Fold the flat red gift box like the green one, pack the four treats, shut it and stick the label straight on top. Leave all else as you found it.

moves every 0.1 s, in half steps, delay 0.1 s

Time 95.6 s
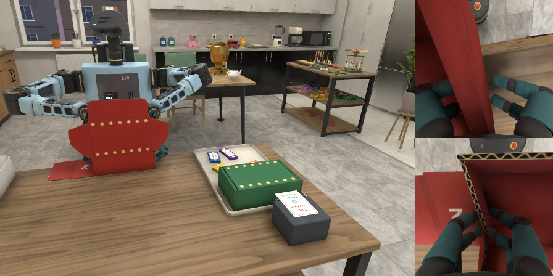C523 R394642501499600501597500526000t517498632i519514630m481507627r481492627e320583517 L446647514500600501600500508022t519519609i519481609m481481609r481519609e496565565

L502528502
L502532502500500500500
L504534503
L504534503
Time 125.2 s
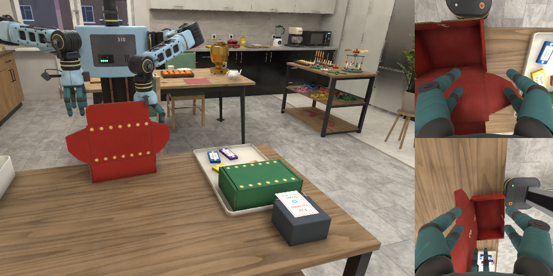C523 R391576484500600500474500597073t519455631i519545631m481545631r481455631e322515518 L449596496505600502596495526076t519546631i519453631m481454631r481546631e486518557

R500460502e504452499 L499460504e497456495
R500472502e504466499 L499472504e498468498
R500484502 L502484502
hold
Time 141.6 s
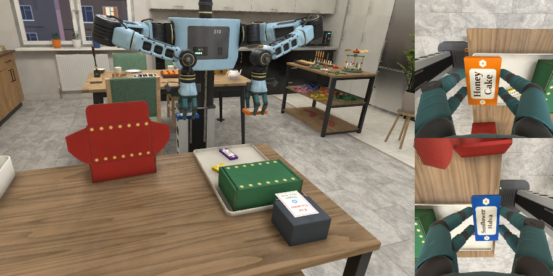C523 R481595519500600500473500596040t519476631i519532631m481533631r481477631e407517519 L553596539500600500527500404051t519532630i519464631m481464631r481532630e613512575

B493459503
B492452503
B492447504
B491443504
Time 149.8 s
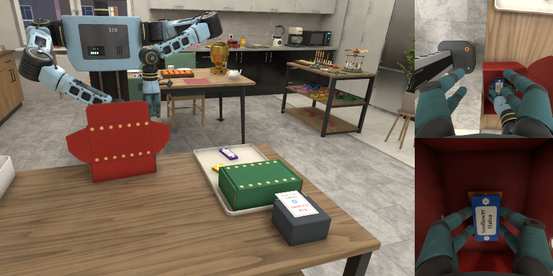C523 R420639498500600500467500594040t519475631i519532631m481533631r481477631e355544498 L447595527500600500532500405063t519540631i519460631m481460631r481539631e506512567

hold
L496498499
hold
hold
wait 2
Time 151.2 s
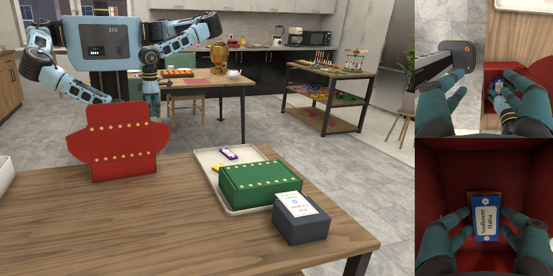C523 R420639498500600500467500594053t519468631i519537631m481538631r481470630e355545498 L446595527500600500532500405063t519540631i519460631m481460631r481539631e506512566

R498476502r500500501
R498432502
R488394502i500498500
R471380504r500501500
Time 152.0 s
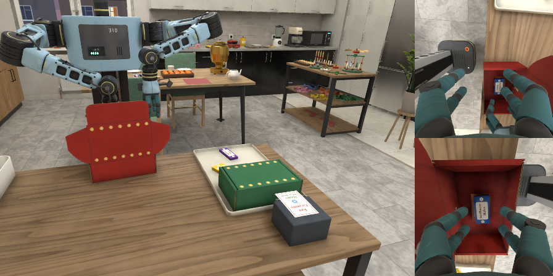C523 R411614499501600499467501594052t519466631i519534631m481535631r481466631e338527491 L447595527499600500532500405063t519540631i519460631m481460631r481539631e506512566

R383436516
R380442518502502502500
R380442518
R380446518
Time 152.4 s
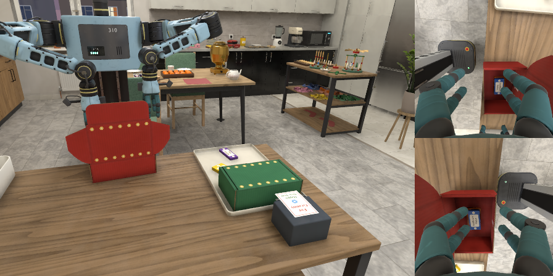C523 R391602501501600499467501595052t519466631i519534631m481535631r481466631e316520494 L446595527499600500532500405063t519540631i519460631m481460631r481539631e506512567

R403456517
R440474512
hold
hold
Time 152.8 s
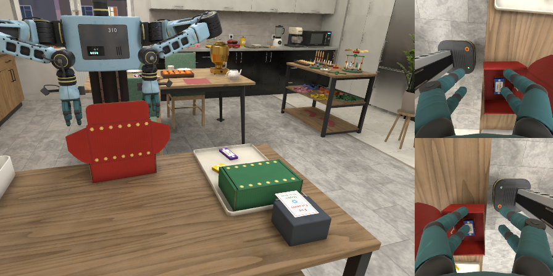C523 R376596503501600499468501595052t519466631i519534631m481535631r481466631e303518499 L446595527500600500532500405063t519540631i519460631m481460631r481539631e506512566

hold
hold
B500502500
B501507499
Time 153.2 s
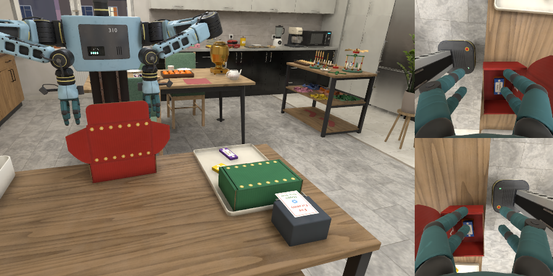C523 R376595503500600500468500595052t519466631i519534631m481535631r481466631e303518499 L447595527500600500532500405063t519540631i519460631m481460631r481539631e506512566

B503515498
B505524498
B506532497
B507538497
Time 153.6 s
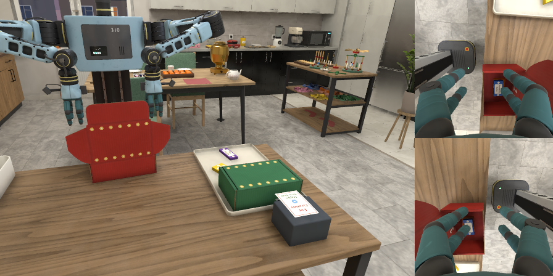C523 R382595504500600500468500595052t519466631i519534631m481535631r481466631e312518501 L453595528500600500532500405063t519540631i519460631m481460631r481539631e515512567

B509544496
B510550495
B511556494
B511560494
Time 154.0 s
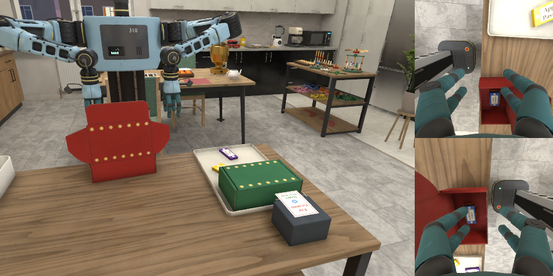C523 R398595507500600500469500595052t519466631i519534631m481535631r481466631e326518504 L470595529500600500531500405063t519540631i519460631m481460631r481539631e530512568

B512563495
B512564494
B513566494
B513566494
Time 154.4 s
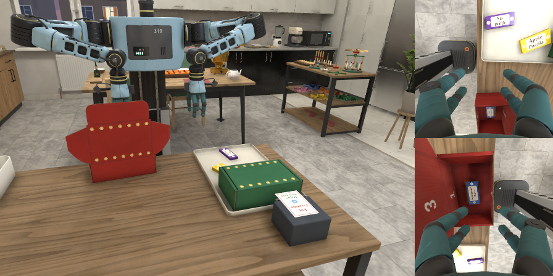C523 R424595510500600500471500596052t519466631i519534631m481535631r481466631e351518508 L496595531500600500529500404063t519540631i519460631m481460631r481539631e557512569

B513566494
B512564494
B511561494
B511557494
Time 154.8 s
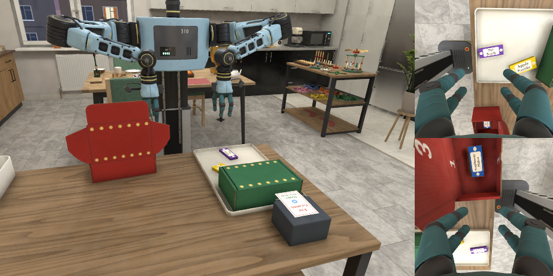C523 R452595513500600500473500596052t519466631i519534631m481535631r481466631e378518513 L523595533500600500527500404063t519540631i519460631m481460631r481539631e585512569

B510552495
B509547496
B508540496
B507534497
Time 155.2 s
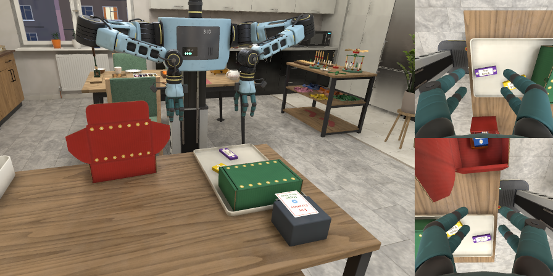C523 R474595515500600500474500597052t519466631i519534631m481535631r481466631e400518516 L546595534499600500526500403063t519540631i519460631m481460631r481539631e607512570

B505527498
B503519498
B502510498
hold
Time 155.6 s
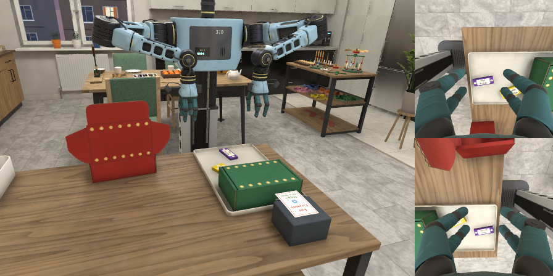C523 R486595516499600500475500597052t519466631i519534631m481535631r481466631e412518518 L558595535499600500525500403063t519540631i519460631m481460631r481539631e619512569

hold
hold
hold
hold
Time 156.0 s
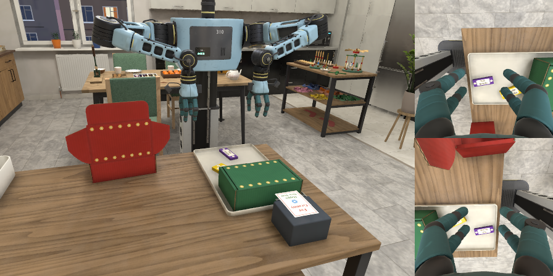C523 R485595516500600500475500597052t519466631i519534631m481535631r481466631e412518518 L557595534500600500525500403063t519540631i519460631m481460631r481539631e620512569

R519510491500514500500t500496500i500504500m500503500r500496500 L490510501500478500500t500496500i500503500m500503500r500497500
R533522478500528500500t500490500i500509500m500509500r500491500 L476522497500456500500t500495500i500507500m500507500r500493500
R543530470500536500500t500491500r500491500 L465530493500440500500t500484498i500524496m500524496r500476496
R545532466498538500500 L463532491500438500500t500494499i500509499m500509499r500491499
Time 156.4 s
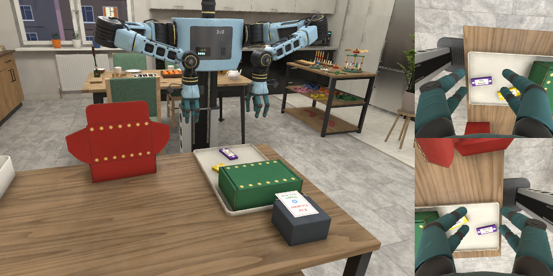C523 R488597515500600500482500598059t519462631i519537631m481537631r481463631e415519516 L556597534500600500536500407059t519537631i519462631m481462631r481537631e619513567

R547530468498540500500 L465532493500436500500t500502500i500496500m500496500r500504500
R547530470498540500500 L464532495500436500500e469520461
R547530470498540500500i500501500 L464530497498436500500e469518463
R547530468498540498500 L464530495498438500500e468520465
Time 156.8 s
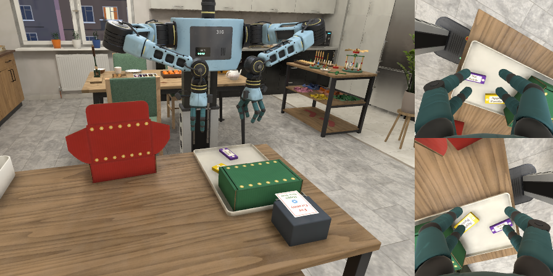C523 R496603508499600500506500600070t519457631i519543631m481543631r481457631e425522512 L550603532500600500569500427050t519534630i519468630m481468631r481532631e614516560

R547530468498540498500 L465532493498438502500e470526470
R547532468498538498500 L465532493500436502500e472526472
R547532466498538500500 L462532495500436502500
R547530468498538500500 L462530495500436500500
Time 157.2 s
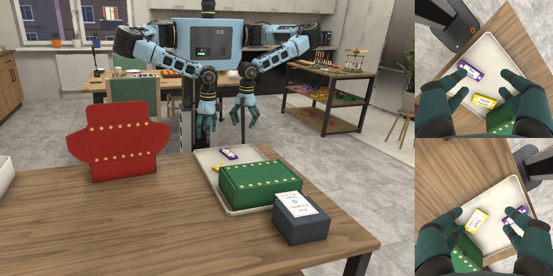C523 R505609502500600500531500595070t519456631i519543631m481543631r481457631e434526509 L544609531500600500591500459055t519536631i519464631m481464631r481536631e608520554

R545530468498540500500 L464530495500436500500
R545530468498540500500e555522498 L465532493500436500500
R545530468498540498500e555524500 L465532493498436500500
R547530468498540498500e556522502 L465532493498436500500
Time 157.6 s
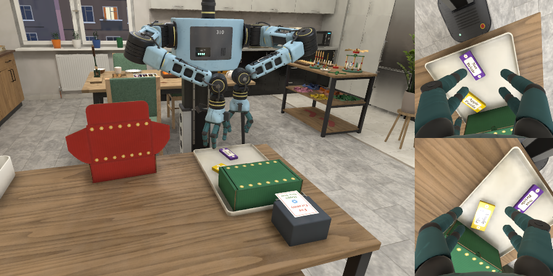C523 R513614496499600501553500585070t519456631i519543631m481543631r481457631e444530508 L537614530500600501600500497055t519536631i519464631m481464631r481536631e603526549

R547530468498540498500 L464530495498438502500
R545528470498536500500 L466528495500440502500
R531518480498524500500 L476520497500458502500
R513508492498512500500
